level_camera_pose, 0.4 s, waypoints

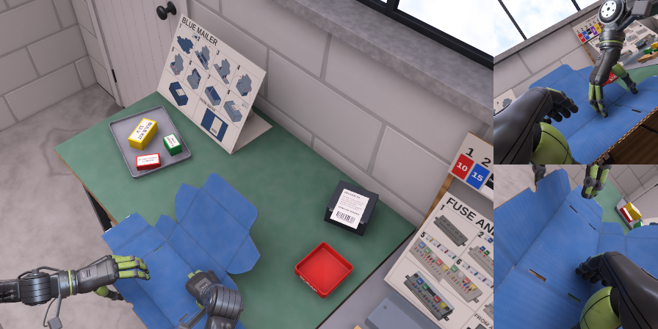R -113 1146 487, 8 99 7, -63 -1 78, 88, tips 12 -4 124, 19 100 125, 3 98 125, -12 99 122, -27 97 106. L -287 1094 508, 61 78 14, -71 62 -32, 81, tips 15 4 124, 21 -92 125, 4 -92 125, -12 -93 122, -27 -90 109. Base. Camera 2012, 0 77 64, 100 0 0
R472787372508599507437499578088t500500500i500500500m500500500r500500500l500500500 L428774377561578514429562468081t500500500i500500500m500500500r500500500l500500500 B500500500

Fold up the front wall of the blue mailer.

R471790371506600505437500578086t502501500i502498501m501499501l499502499 L433773380541591495412538470063t500488501l499496498 B501499500
